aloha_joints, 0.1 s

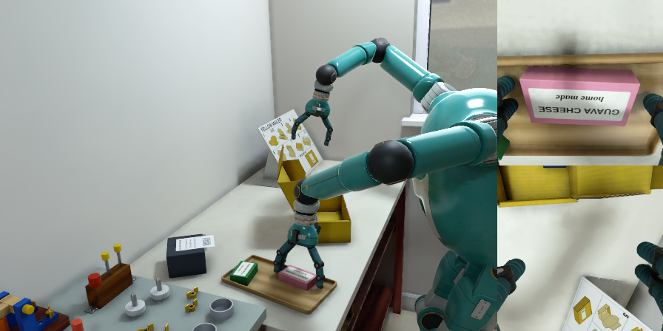R joints 134 73 -112 110 106 -66 51, 488 -210 276, 26 2 -96, 96 10 26, 106, tips 0 -62 146, 12 61 147, -12 61 147. L joints 90 66 -98 99 77 -66 25, 500 308 24, 12 18 -98, -85 53 -1, 121, tips 0 70 145, 12 -68 146, -12 -68 147. Torso joints 468. Base. Camera 394 1382 693, 20 -93 -30, -98 -18 -7
[1.575, 1.158, -1.702, 1.730, 1.352, -1.157, 0.438, 0.96, 0.000, 0.070, 0.145, 0.012, -0.068, 0.146, -0.012, -0.068, 0.147, 2.346, 1.277, -1.951, 1.926, 1.858, -1.157, 0.898, 0.84, 0.000, -0.062, 0.146, 0.012, 0.061, 0.147, -0.012, 0.061, 0.147, 0.468, 0.000, 0.000, 0.000]

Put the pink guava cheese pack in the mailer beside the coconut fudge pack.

[1.576, 1.159, -1.702, 1.730, 1.353, -1.157, 0.438, 0.89, 0.000, 0.062, 0.145, 0.012, -0.062, 0.146, -0.012, -0.061, 0.147, 2.346, 1.277, -1.951, 1.926, 1.858, -1.157, 0.898, 0.84, 0.000, -0.063, 0.145, 0.012, 0.061, 0.147, -0.012, 0.061, 0.147, 0.468, 0.000, 0.000, 0.000]
